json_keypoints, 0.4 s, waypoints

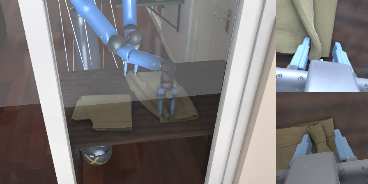R 723 -236 37, 25 -34 -91, -65 -76 11, 50. L 336 -71 30, 1 -21 -98, -65 -75 15, 50. Base. Camera 1423 -1279 1037, -53 62 -58, 76 65 0
{"right": {"points": [693.2, -195.5, 146.5, 745.3, -209.6, 33.8, 700.2, -262.2, 41.1]}, "left": {"points": [335.0, -46.0, 147.3, 313.3, -96.9, 35.3, 358.3, -45.0, 24.6]}, "base": [0.0, 0.0, 0.000]}

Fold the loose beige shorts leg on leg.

{"right": {"points": [659.4, -233.9, 164.1, 705.7, -254.1, 49.8, 660.9, -306.1, 62.1]}, "left": {"points": [303.9, -81.7, 157.4, 278.6, -137.2, 48.4, 323.1, -85.7, 34.0]}}
